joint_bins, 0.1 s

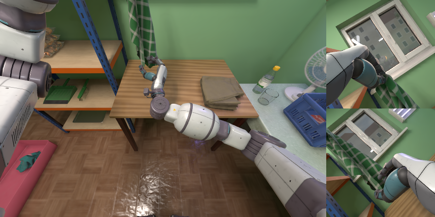R joints 70 26 -68 113 -51 -66 159, 756 87 1064, 74 67 6, 61 -71 34, 35, tips 22 31 153, 30 85 155, 6 86 155. L joints 105 27 -29 107 31 -81 30, 828 119 1472, 70 -15 -69, -68 15 -72, 0, tips 22 -45 154, 30 -65 155, 9 -64 155. Torso joints 438. Base. Head 0 52. Camera 212 0 1386, 62 0 -78, 0 -100 0

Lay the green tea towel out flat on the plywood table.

129 126 128 126 128 129 128 77 128 128 128 128 128 128 128 128 128 128 128 128 128 128 128 128 0 128 128 128 128 128 128 128 128 128 128 128 128 128 128 128
